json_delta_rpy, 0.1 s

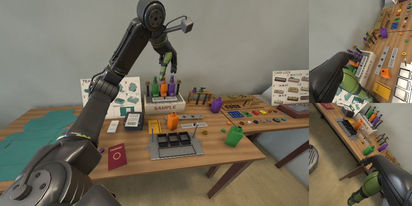R 392 -400 241, 0 0 -100, 47 88 0, 96, tips 15 -12 123, 23 106 124, 6 106 125, -10 40 66, -21 39 60. L 503 249 389, 0 0 -100, -100 0 0, 96, tips 15 12 123, 23 -106 124, 6 -106 125, -10 -40 67, -21 -39 60. Base. Head 34 35. Camera 94 48 543, 68 46 -57, 56 -83 0

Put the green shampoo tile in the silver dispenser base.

{"right": {"position": {"x": -0.3, "y": -0.4, "z": 0.0}}, "left": {"position": {"x": -0.4, "y": -0.5, "z": 0.3}}, "base": {"forward": 10.0, "left": -8.4, "turn_left": 3.3}}
